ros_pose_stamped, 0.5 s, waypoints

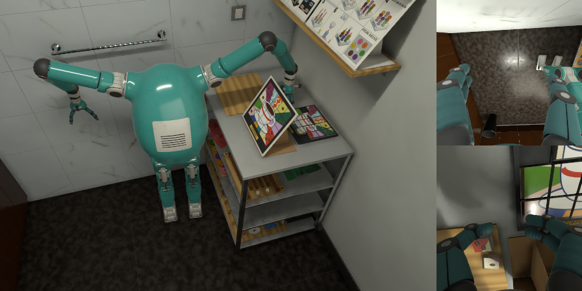R 49 -681 909, -5 0 -100, -100 -6 5, 48, tips 0 -33 130, 12 32 131, -12 32 130. L 223 520 812, 0 0 -100, 0 -100 0, 126, tips 0 75 145, 12 -74 147, -12 -74 147. Base. Camera -1354 -6 2109, 68 -13 -72, -18 -98 1
right_pose: {position: {x: 0.0487, y: -0.6815, z: 0.9094}, orientation: {x: 0.728, y: -0.685, z: -0.019, w: 0.019}}
right_gripper: {position: 0.0480}
right_thumb: {thumb_x: 0.0000, thumb_y: -0.0333, thumb_z: 0.1300}
right_index: {index_x: 0.0115, index_y: 0.0318, index_z: 0.1311}
right_middle: {middle_x: -0.0115, middle_y: 0.0317, middle_z: 0.1304}
left_pose: {position: {x: 0.2230, y: 0.5198, z: 0.8116}, orientation: {x: 1.000, y: 0.001, z: 0.000, w: 0.000}}
left_gripper: {position: 0.1261}
left_thumb: {thumb_x: 0.0000, thumb_y: 0.0751, thumb_z: 0.1455}
left_index: {index_x: 0.0115, index_y: -0.0741, index_z: 0.1465}
left_middle: {middle_x: -0.0115, middle_y: -0.0741, middle_z: 0.1465}
base: {forward: 0.0000, left: 0.0000, turn_left: 0.000}

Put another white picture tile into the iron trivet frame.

right_pose: {position: {x: 0.1106, y: -0.5948, z: 0.9094}, orientation: {x: 0.685, y: -0.728, z: -0.006, w: 0.007}}
right_gripper: {position: 0.0485}
right_thumb: {thumb_x: 0.0000, thumb_y: -0.0334, thumb_z: 0.1300}
right_index: {index_x: 0.0115, index_y: 0.0320, index_z: 0.1311}
right_middle: {middle_x: -0.0115, middle_y: 0.0318, middle_z: 0.1303}
left_pose: {position: {x: 0.2230, y: 0.5197, z: 0.8117}, orientation: {x: 1.000, y: 0.001, z: 0.000, w: 0.001}}
